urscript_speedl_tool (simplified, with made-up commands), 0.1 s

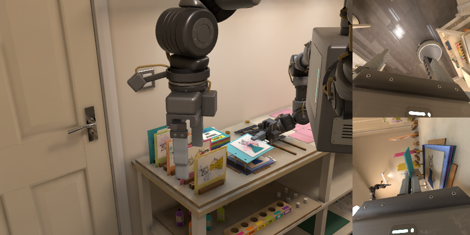R 314 642 1386, -81 12 -57, 4 99 15, 4. L 13 274 542, 0 100 0, 25 0 97, 110. Base. Camera 1521, -1 35 94, 100 4 0

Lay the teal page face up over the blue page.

right: speedl(in_tool([-0.006, 0.010, 0.006, 0.00, 0.00, 0.00]), a=5)
right: rq_move(255)
left: speedl(in_tool([0.000, 0.000, 0.000, 0.00, 0.00, 0.00]), a=5)
left: rq_move(0)
set_base([0.000, 0.000, 0.00])
